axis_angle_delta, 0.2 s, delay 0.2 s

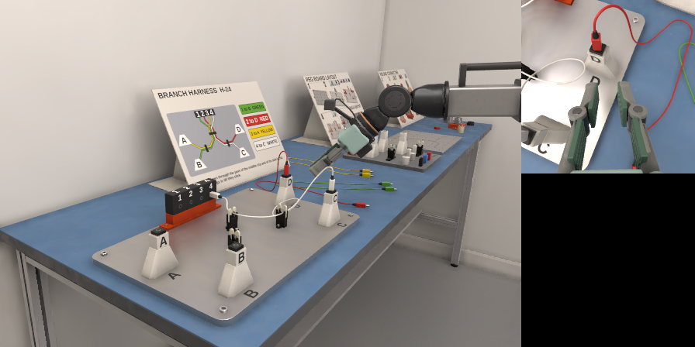R 828 243 106, 64 28 -71, 40 -92 1, 22. Base. Camera 391 1113 383, 54 -79 -29, -82 -57 2

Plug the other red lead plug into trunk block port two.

position: -4.1 -4.4 -2.5; rotation: -0.42 0.91 0.01 42.4; gripper: 2.5
base: 0.0 0.0 0.0
